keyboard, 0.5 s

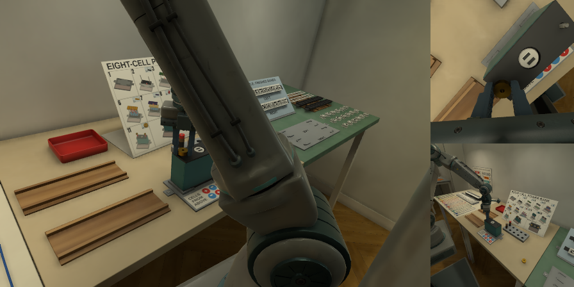R -40 358 604, 0 100 0, 100 0 1, 25. Camera 1282, 6 48 88, 99 -12 0

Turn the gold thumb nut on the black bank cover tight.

> q58 z15
